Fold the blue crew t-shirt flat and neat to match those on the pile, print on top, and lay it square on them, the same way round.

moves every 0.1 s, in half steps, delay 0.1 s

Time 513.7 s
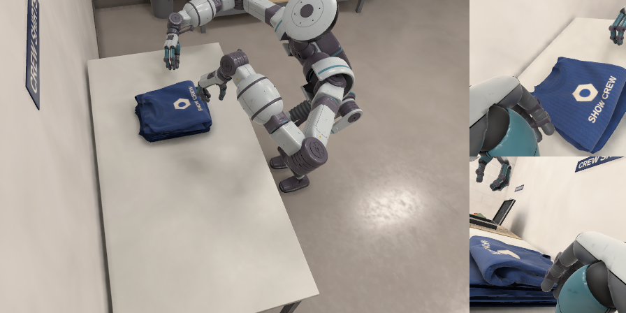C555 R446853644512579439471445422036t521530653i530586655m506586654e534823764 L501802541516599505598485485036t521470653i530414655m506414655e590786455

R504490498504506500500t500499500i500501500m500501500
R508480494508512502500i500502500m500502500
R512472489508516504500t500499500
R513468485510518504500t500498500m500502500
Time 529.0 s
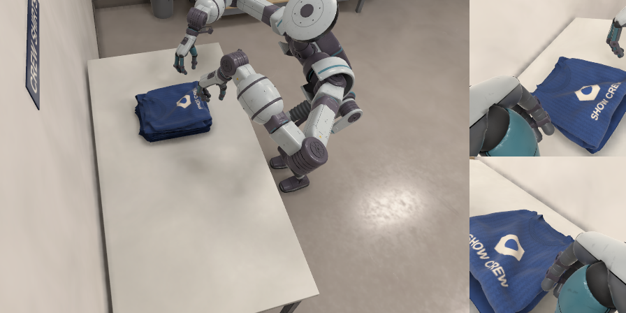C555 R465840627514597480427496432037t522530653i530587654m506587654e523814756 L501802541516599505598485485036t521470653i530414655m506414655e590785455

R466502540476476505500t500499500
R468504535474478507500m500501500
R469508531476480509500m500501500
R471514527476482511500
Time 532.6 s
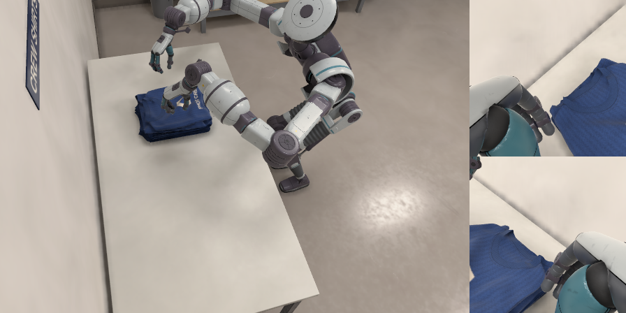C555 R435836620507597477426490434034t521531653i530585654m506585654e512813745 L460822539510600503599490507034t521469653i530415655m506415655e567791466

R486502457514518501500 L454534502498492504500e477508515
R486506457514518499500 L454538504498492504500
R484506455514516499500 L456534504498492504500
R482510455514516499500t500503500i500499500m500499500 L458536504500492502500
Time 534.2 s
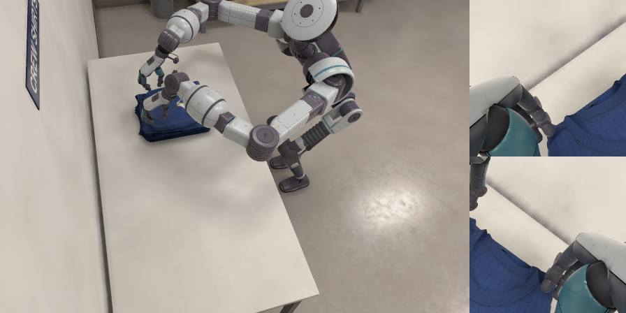C555 R425842595505600501408505462032t521532653i530585654m506584654e491806710 L435843542505600501597495523032t521468653i530416655m506415655e550799478

L500502500
L500502500
L500502498
hold
hold
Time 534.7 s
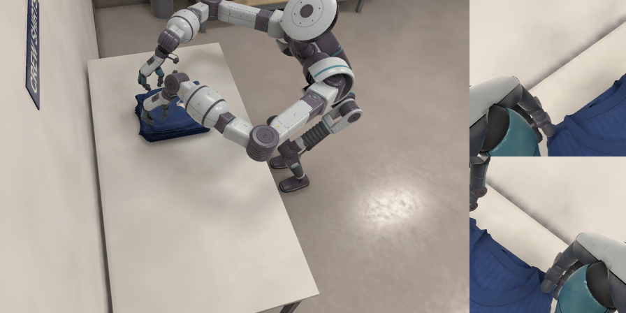C555 R425842595504600501408505462032t521532653i530585654m506584654e491806710 L435844542505600501597495523032t521468653i530416655m506415655e551799478

hold
R500508500 L502508502
R498516500500500502500 L502516502500500502500
R496524500 L502524502500500504500
R496528498498500504500 L500528502498500504500
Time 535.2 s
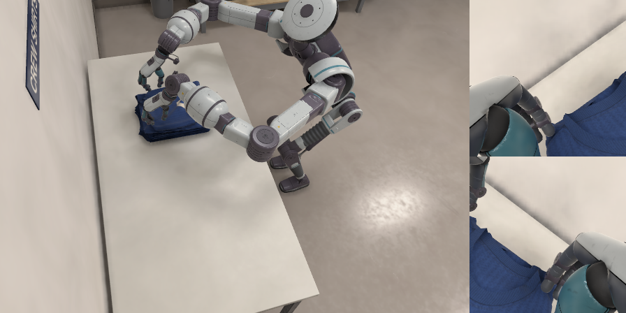C555 R425844595504600501408504462032t521532653i530585654m506584654e491807710 L436845542504600501597496523032t521468653i530416655m506415655e551800477

R496530498498500504500 L500530502498500504500
R494530500498500504500 L502532504498500504500
R494530500498500504500 L502530502498500504500
R496530500498500504500 L502528502500500504500
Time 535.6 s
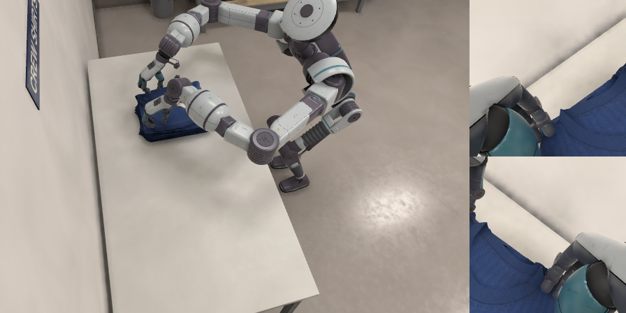C555 R424850595501600500407501462032t521532653i530585654m506584654e491811711 L436851542501600500597499523032t521468653i530416655m506415655e552803477

R496526500498500504500e504506506 L502524502500500504500e506508494
R496520500500500504500 L502520502
R498510500m500501500 L500510502
hold
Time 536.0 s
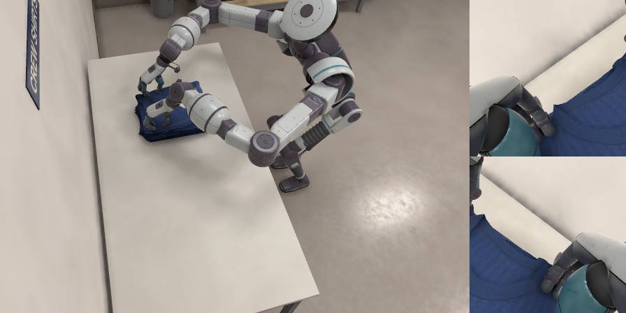C555 R422855595498600500407498462032t521532653i530585654m506584654e492812712 L436856543499600500597501523032t521468653i530416655m506415655e553805476

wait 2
L500502500
R500504500 L500504500
R500506500 L500506500
L500506500
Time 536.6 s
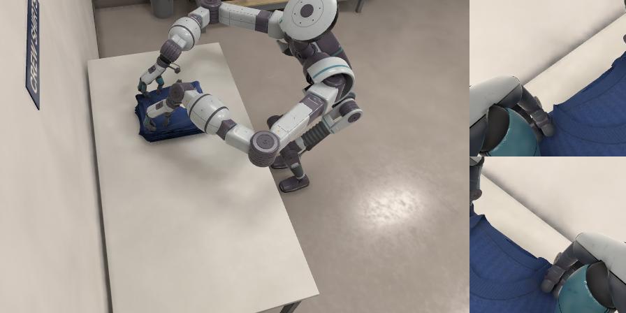C555 R422855595498600500408498462033t521532653i530585654m506584654e492813712 L436857543499600500597501523032t521468653i530416655m506415655e553806476

hold
Lt501500500
Li500499500
Rt500502500i500499500m500499500 Lt500499500i500502500m500502500
R500502500t500504499 L500502500t500497499i500503499
R502502502t501512497i500493498m500497499 L502502500t501488498i500509498m500504499
R504500502t502520495i500488497m500494498 L504500500t502480495i500513497m500506498
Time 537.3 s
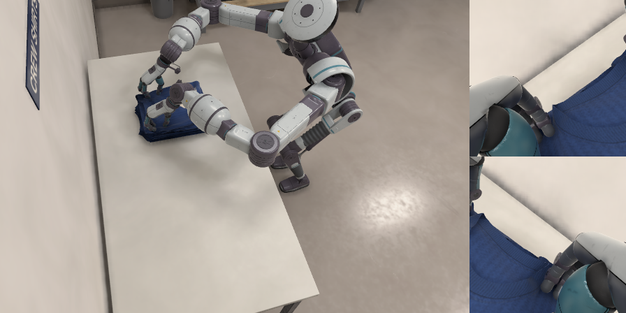C555 R423856595498600500408498462030t521533653i530584654m506584654e492813712 L436857543499600500597501523030t521467653i530418654m506416655e553806476

R504500502t502520494i500488497m500494498 L504500502t502480494i500513496m500507497
R504500500i500491498m500495499 L504500502t501485495i500510497m500506498
R504500502t500508498i500494499m500495500 L504500502m500505499
R506500502 L504500500t500496499
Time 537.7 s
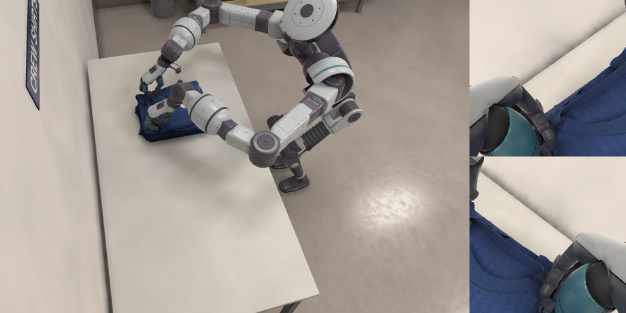C555 R423856595498600500407498462002t523553648i530572652m506577652e492813713 L437857543499600500597501523000t523446647i530431651m506424652e553806476

Rt500507498i499493498m500496499 L506500500t501496499i499505499m500503500
R504500500t500508497i499491497m500496499 L506500502t501495499i499506499m500503500
R504500500 L504500502t501494499i500507498
R506500502t501509497 L504500502t502492498i500508498m501503500
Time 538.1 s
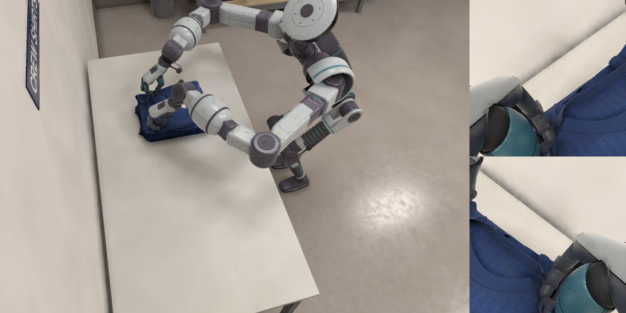C555 R424856595498600500407498462000t523553649i529573652m506572652e492813713 L438857543499600500597501523000t522445648i529432652m506428652e554806475

Ri500490497m500498500 L504502502i500509498m501503500
R504500502 L506502502t502492497i499510497m500503500
R504500502t501510497i500489497m500498500 Lt502491497m500503499
R506500502i500489497m500498500 L504500500t502490497i500510496
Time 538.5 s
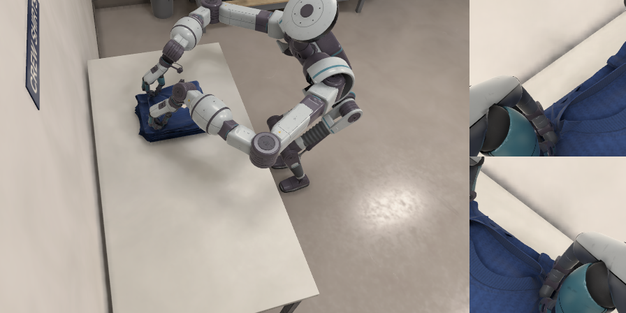C555 R425856596498600500408498462000t523553649i529573653m506570652e493813714 L439857544499600500597501523000t522445649i530433653m506431652e554806475

Ri500488496m500497499 L504500500m500502500
Rt501512496i500487496 Lt502490496i500511496m500502500
R502500500 Lt502489496m500502500
Rm500498500 Lm500502499
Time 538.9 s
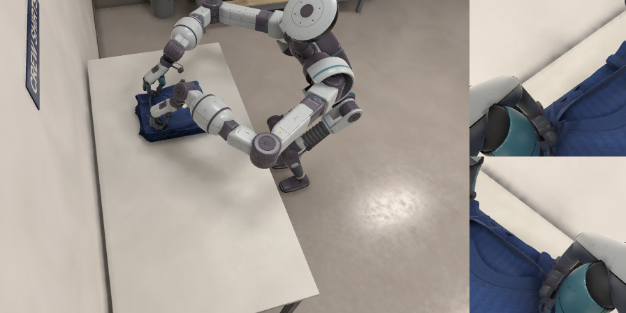C555 R426856596498600500408498462000t523554650i530573654m506568652e493813714 L440857544499600500597501523000t522444649i531433653m506433652e554806474

Rt501513495i500486495m500497500 Li499512496
Lt502489496
Lm500502500
Ri499485495 Li499513495
Rt500514495 Lt503488495m500503499
Rm501498499 Lt503487495
hold
Rt500515494i499484494m500497499
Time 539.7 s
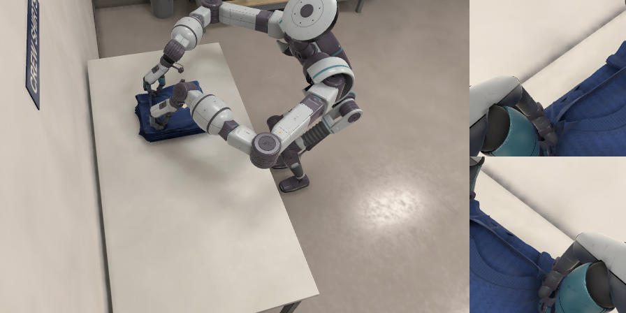C555 R426856596498600500408498462000t524554651i530573654m506567652e493813714 L440857544499600500597501523000t521444650i531433654m506435652e554806474

R498496500 L500496500
R498490500 L500490500i499513495
R498486500 L500486500
R498484500 L498484500
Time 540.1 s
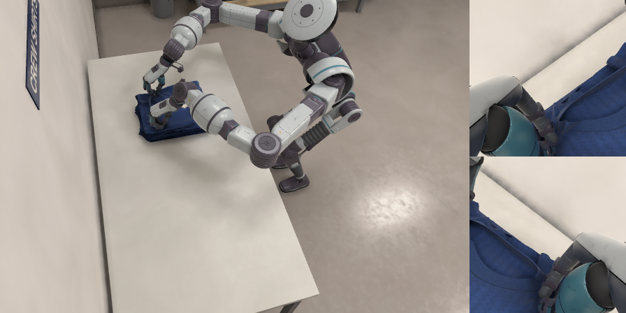C555 R426854596498600500408498462000t523554651i530573654m506566652e493813714 L440856544499600500597501523000t521444650i531433654m506435652e554806474

R498484500 L498482500
R498484498 L498482500
R498486498 L498486498e500486500
R498488498 L498490498
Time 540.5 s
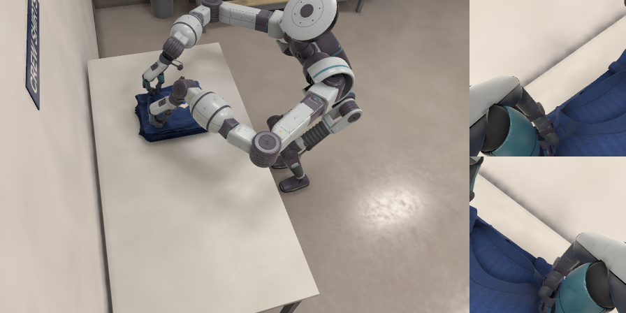C555 R426851596498600500407498462000t523554651i530573654m506566652e492812714 L439852544499600500597501523000t521444650i531433654m506435652e554805475

R498494500 L498494500
Lt500508504i499500501m500496503
L500498500t500505504i499503501m500500503
Lt500502502i499505500
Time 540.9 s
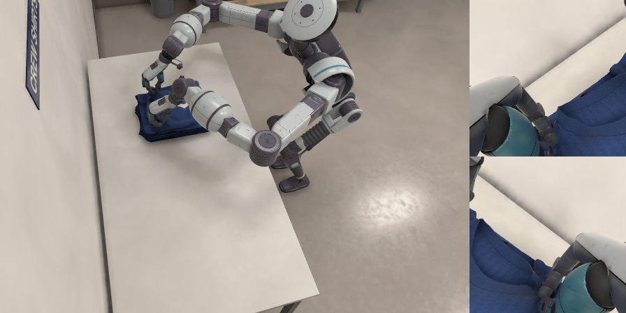C555 R425850596498600500408498462000t523554651i530573654m506566652e492811714 L439851544499600500597501523000t521447652i531432655m506433653e554803475

Lt501496500i499507498m500504500
Lt501495500i500506499m500505500
Lt502491497i499507497m500502499
Lt503481493i499514495m500505497
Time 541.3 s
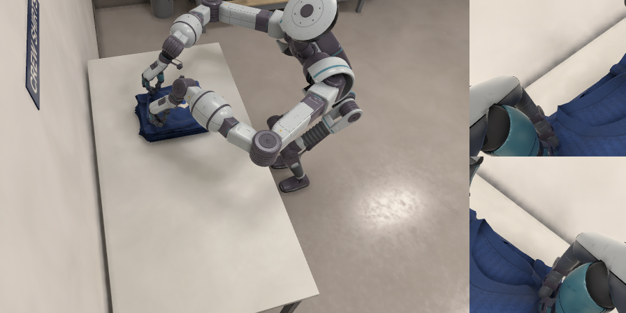C555 R425850596498600500408498462000t523554651i530573654m506566652e492811714 L439851544499600500597501523000t521449654i530435655m506437655e554803475

Lt501500499i500501499m500499499
Li500500499m500499500
Lt501501500
Lt501498499i500502499
Lt501497499
